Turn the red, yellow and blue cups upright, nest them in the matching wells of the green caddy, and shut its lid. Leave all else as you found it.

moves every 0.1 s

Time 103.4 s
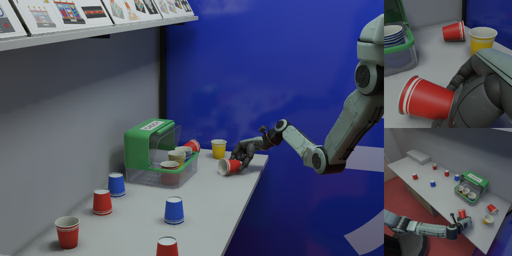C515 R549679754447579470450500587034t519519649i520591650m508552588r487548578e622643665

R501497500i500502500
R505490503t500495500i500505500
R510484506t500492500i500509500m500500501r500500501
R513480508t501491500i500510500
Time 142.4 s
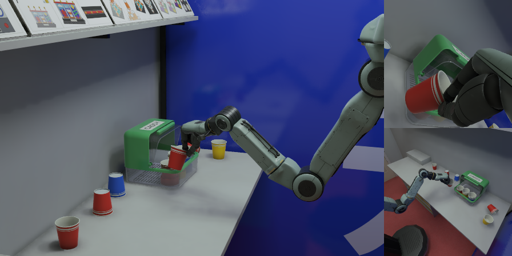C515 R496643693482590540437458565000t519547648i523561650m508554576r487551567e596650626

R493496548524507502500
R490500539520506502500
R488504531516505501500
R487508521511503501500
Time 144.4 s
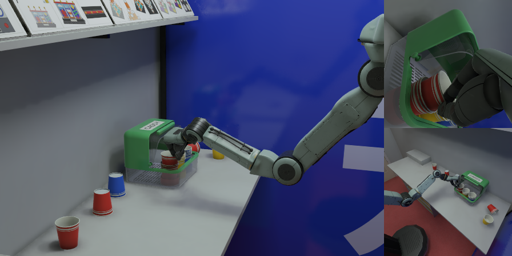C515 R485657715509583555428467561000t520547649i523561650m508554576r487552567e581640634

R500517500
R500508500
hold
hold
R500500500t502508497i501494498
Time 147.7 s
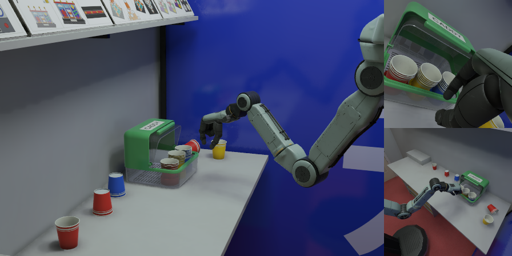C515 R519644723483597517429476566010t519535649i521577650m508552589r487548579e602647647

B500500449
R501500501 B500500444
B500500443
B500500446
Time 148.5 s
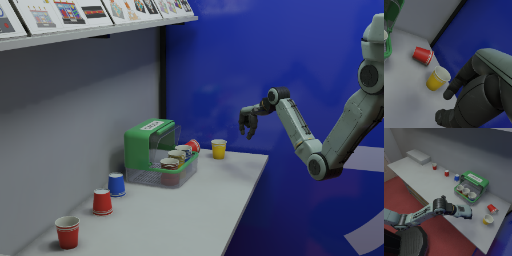C515 R560644757488597521451476583010t519535649i521577650m508552589r487548579e618647660

R498500499500500500500 B505500497
R498500499 B515500500
B528500501
B540500500
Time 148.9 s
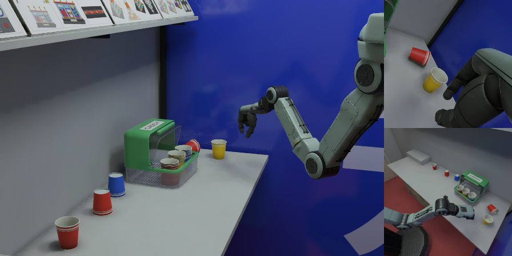C515 R558644760488597522451475584010t519535649i521577650m508552589r487548579e614647665

B548500500
B551500500
B550500500
B546500500
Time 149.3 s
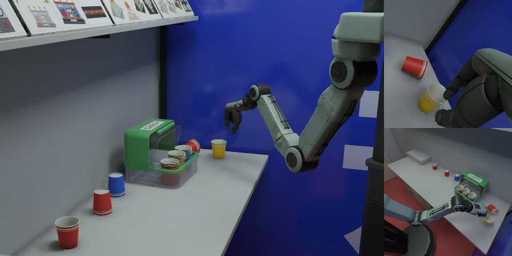C515 R542645779488597521451476584010t519535649i521577650m508552589r487548579e600647682

B538500500
B527500500
B513500500
hold
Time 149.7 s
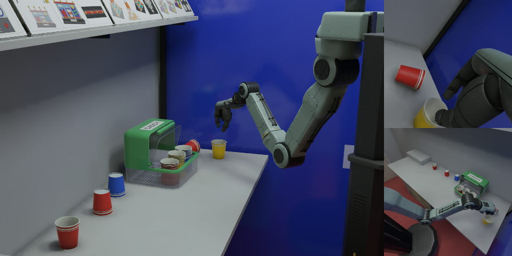C515 R534645789488597521451476584010t519535649i521577650m508552589r487548579e592646691

hold
hold
hold
R500501505
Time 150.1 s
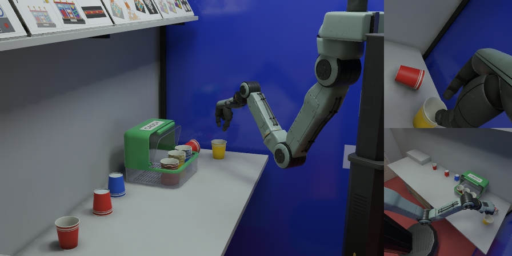C515 R534644788488597521451476584010t519535649i521577650m508552589r487548579e593647691

R504500508500500501500
R507508512
R507519515500500501500
R504528516500500501500
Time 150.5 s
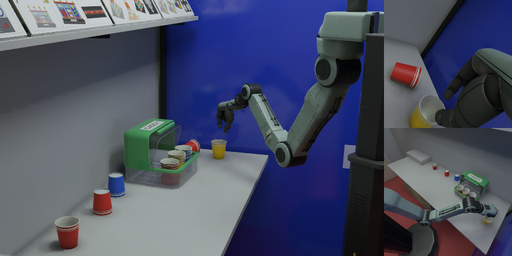C515 R537648793487597521451475584010t519535649i521577650m508552589r487548579e594646692

R502529514
R502524509501501501500
R501517504
R501509501
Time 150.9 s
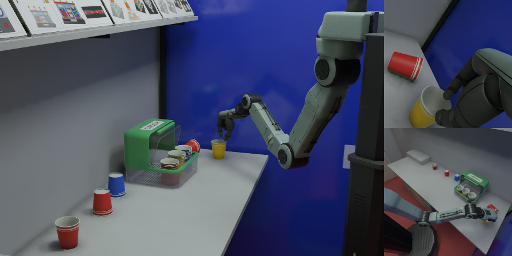C515 R537658797486597521452475584010t519535649i521577650m508552589r487548579e596648691

R500502501
hold
hold
R501508499t500503500i500498500
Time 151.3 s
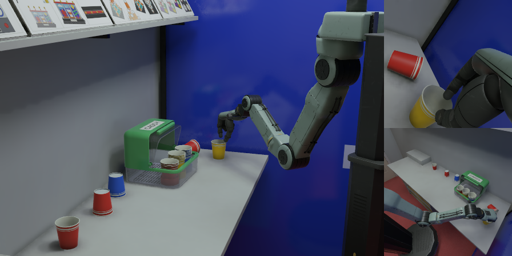C515 R537660798486597522452474584010t519535649i521577650m508552589r487548579e596648691

R501516499t500506500i501494500
R501518499
R500515500t500506500i501494500
R500509500t500505500i501494500
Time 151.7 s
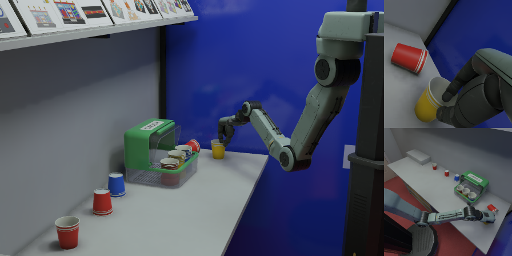C515 R538666797486597522452474584001t520541649i522571650m508552589r487548579e597649688

R500505500t500505500i501494500
Rt500505500i501494500
Rt500506500i500495500
Rt500504499i500496499
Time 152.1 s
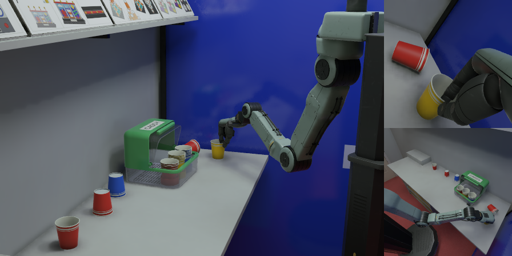C515 R538668797486597522452474584000t520547649i522565651m508552589r487548579e598649688

Rt501507497i501492497m500500498r500500498
Rt501511496i502490496m500500496r500500496
R500499500t501513495i501493497
R500492499500499501500t501512496i501495498m500500496r500500496
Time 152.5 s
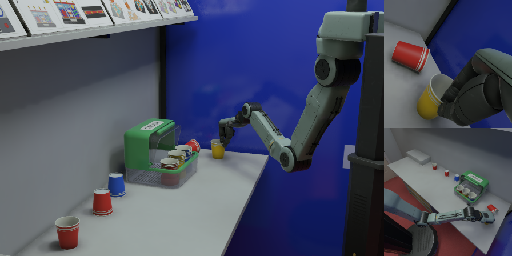C515 R538668797486597522452474584000t519546649i523560649m508552586r487548576e598649688

R498484496500498501500m500500496r500500497
R494477487501496502500m500500496r500500497
R490473477502494503500m500500496r500501497
R486471466503492505500
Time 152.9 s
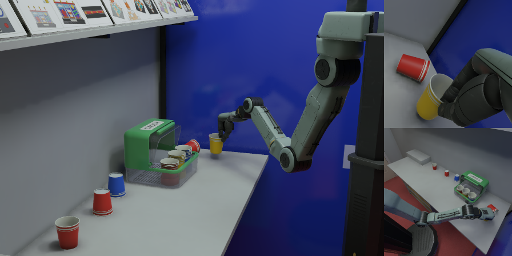C515 R535658792481596523448471581000t519546649i523560650m508552581r487549572e598650687

R483470457504490506500t502512496m500500496r500501497
R481470451504489506500
R480472449503489506500m500501497r500501497
R479476447503489506500
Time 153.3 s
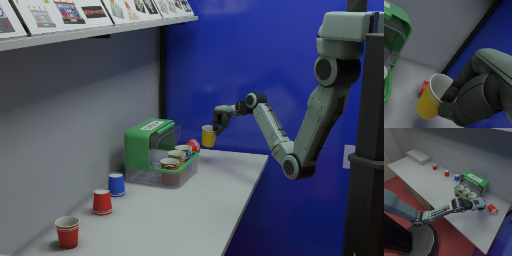C515 R526645772470592525440461570000t519546649i523560650m508553577r487550569e599654678

R479480446503489506500
R477483446503489506500m500501499r500502499
R475486447503488506500
R472492450503488506500
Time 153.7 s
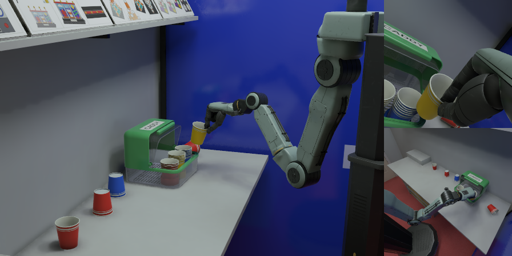C515 R517638751459588525434453559000t519546649i523560650m508554576r487551567e601657667

R471498456503489506500
R471504467503490506500
R472508478502492505500
R477509490
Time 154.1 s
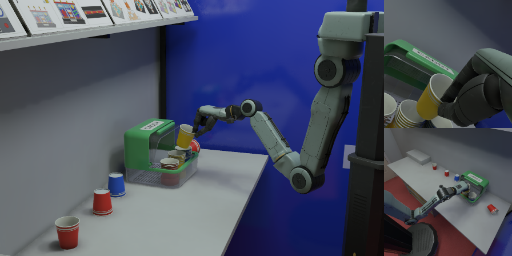C515 R504637734449583523430445546000t519546649i523560650m508554575r487552567e603659661

R483507498
R490503501500499501500
R497501500
hold
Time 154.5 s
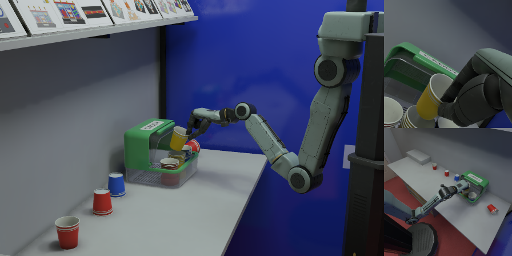C515 R498639733447582522430443543000t519546649i523560650m508554575r487552567e601658661

hold
R500505502499499499500t503513496i501496498
R500510503497499497500
R499515503497499495500
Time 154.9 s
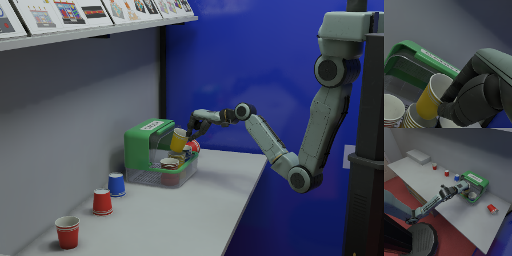C515 R498642733449583520428446544000t520546649i523560650m508554575r487552567e601658662

R496518502497499493500
R491516503495500487500
R487512504494500482500
R486512505494500482500
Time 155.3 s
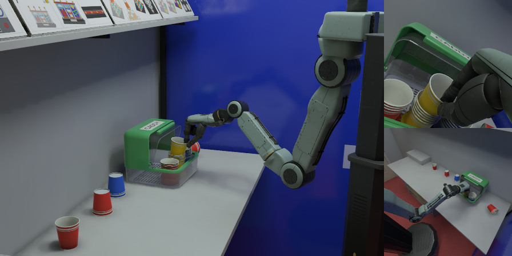C515 R495649735464593513420463547000t520546649i524560650m508554575r487552567e593655668

R489515504494500484500
R494514502497500491500
R499511500
R501507499
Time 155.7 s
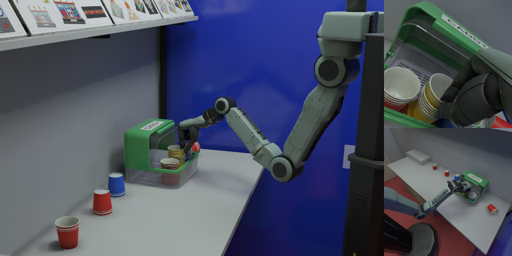C515 R493655735478597508415477548000t520546649i524560650m508554575r487552567e587653672

R501503500500500500500
hold
hold
R500500500t502510497i500497499
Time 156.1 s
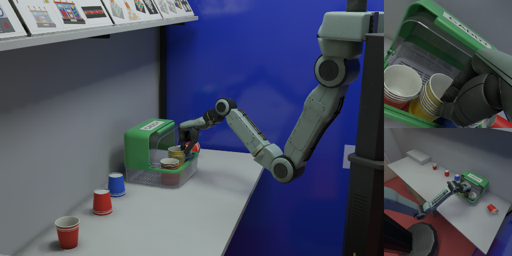C515 R493656736479597508415478548000t520546649i524560650m508554575r487552567e587653672

R500500500t501503499i500499500
Rt500499500i500501500
R499500500
Rt500499500i500501500
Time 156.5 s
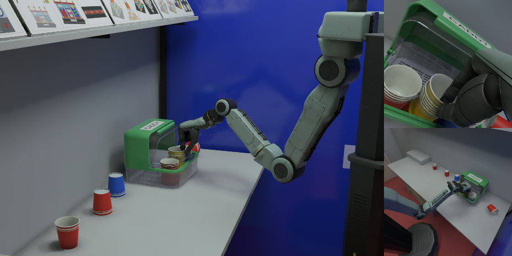C515 R493656735478597508415477548000t519544649i524559650m508554575r487552567e587653672

R499499500
R499498501t500498500i499506502
R499496501t500495499i498512501m500499504r500498504
R499487501t500491499i497520501m500498508r500497507
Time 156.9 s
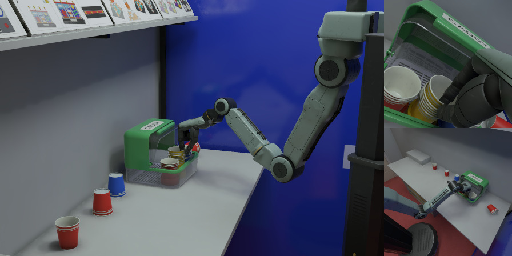C515 R492656736478597508415477548000t519542649i523561650m508554575r487552567e587652672

R499477499t500490499i498515499m500499510r500497508
R498476493500498500500t500494500i499508500m500497505r500498507
R495480485500495500500t500499500i499501500m500499504r500499505
R491485472500493500500t500502500m500500503r500500504
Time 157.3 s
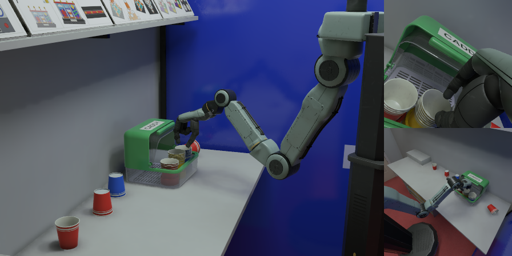C515 R491646733478597507414477545013t519532648i521578650m508551585r487548577e583650675

R486487460500491500500t500503500i500499500m499502504
R481491450500490500500t500503500m499501502
R477493444500490500500m500501502
R475496442500491500500m500500501
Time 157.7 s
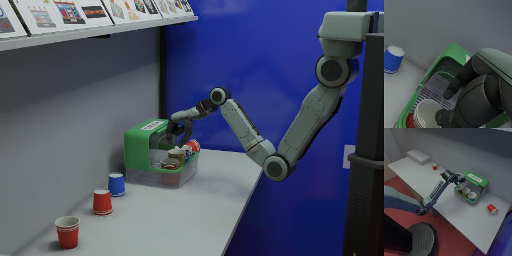C515 R483642712477597505408477533010t519536648i521577650m508552589r487548579e579650669

R474498442500491501500
R472499443499491501500
R471500444499492500500
R470501444500492500500
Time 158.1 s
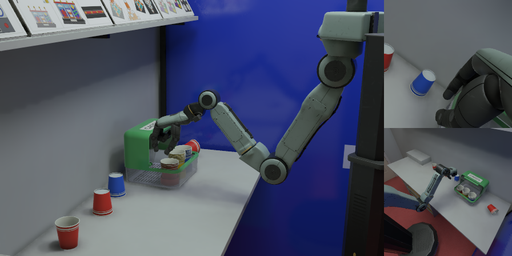C515 R470641687477597502405477521010t519536648i521577650m508552589r487548579e574650661

R470502444500492501500
R470502444499492501500
R469502445500492501500
R468504445500492501500
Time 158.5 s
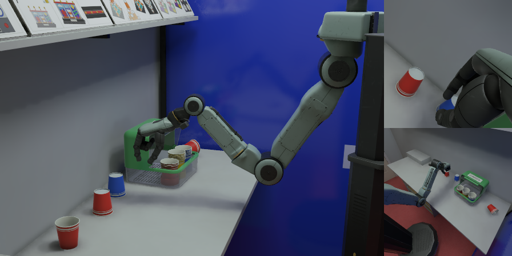C515 R458642665476597500403476511009t519536648i521577650m508552589r487548579e566647653

R467505446499492501500
R467505446499491501500
R467506446500491502500
R467507447500492502500
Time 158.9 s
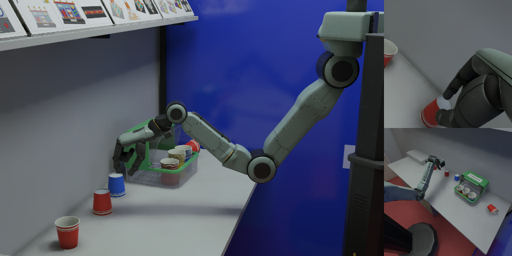C515 R442645638476597497403476496009t519536648i521577650m508552589r487548579e558642645

R466507448500492501500
R466508448500491501500
R466510449499491502500
R467512452499491502500
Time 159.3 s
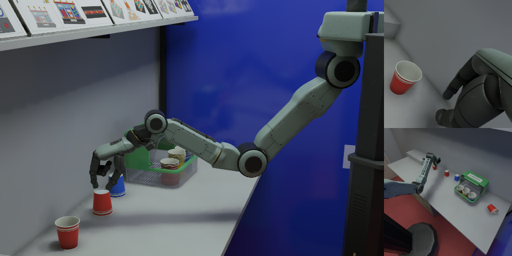C515 R427649614477597494404476484009t519536648i521577650m508552589r487548580e547633637

R470513456499491502500
R475515463500492502500
R480516471500493502500
R486515481499494502500
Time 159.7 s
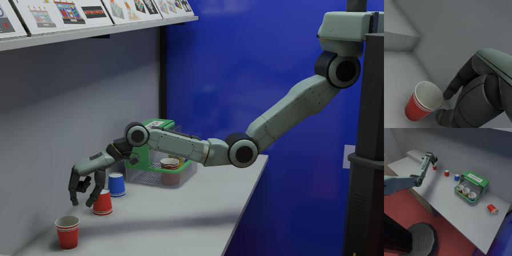C515 R415655597477597491407475472009t519536648i521577650m508552589r487548580e538622631

R492513491499495501500
R497508498
R498502501
hold
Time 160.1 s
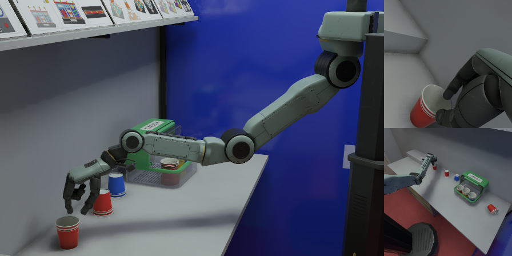C515 R413659594477597490409475468009t519536648i521577650m508552589r487548580e536619630

R500500501
hold
hold
R500509501t500502500i500496500
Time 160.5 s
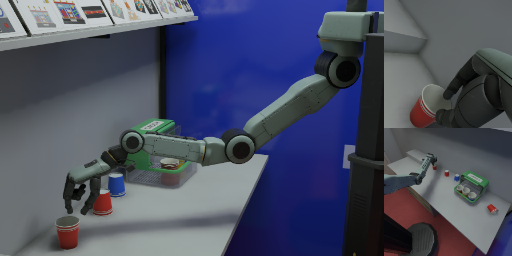C515 R413659594476597489409474468009t519536648i521577650m508552589r487548580e536620630

R500517502t500504500i500494500
R500519502i500494500
R499515501t500504500i501494500
R500510500t500504500i501494500
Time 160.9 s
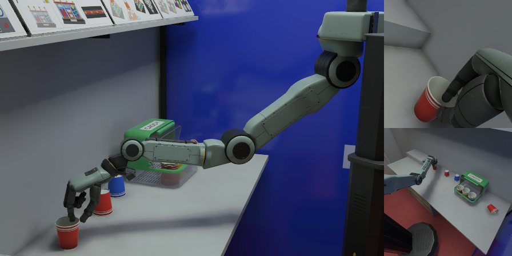C515 R413666595477597489409474468003t519540648i521571651m508552589r487548580e537620631

R500504500i501494500
Rt500504500i501494499
Rt500504500
Rt500504500
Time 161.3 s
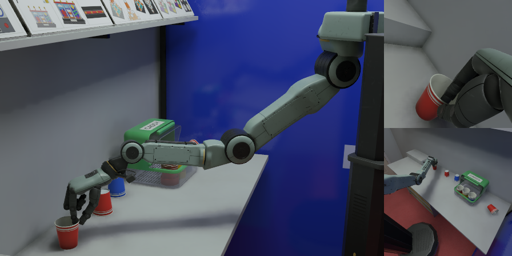C515 R412668595476597489409474468000t520545649i523563650m508552589r487548580e537620631

Rt500504500i500499500
Rt500502499i500497499
R501498500t500505498i501493498m500500497r500500497
R501491501t501508497i502489496m500500496r500500496
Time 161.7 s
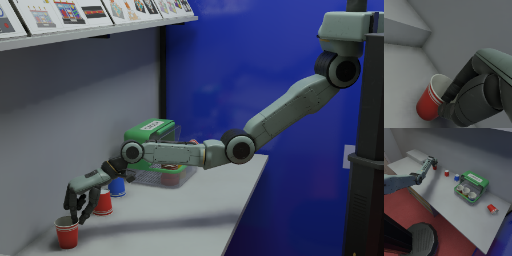C515 R413667595476597489409474468000t520546649i522563650m508552589r487548579e537620631

R503484503500502501500i502491497
R509480510499505502500t501509497i501491497m500500496r500500497
R516480516499507502500m500500496r500500497
R520480522499507503500m500500496r500500497
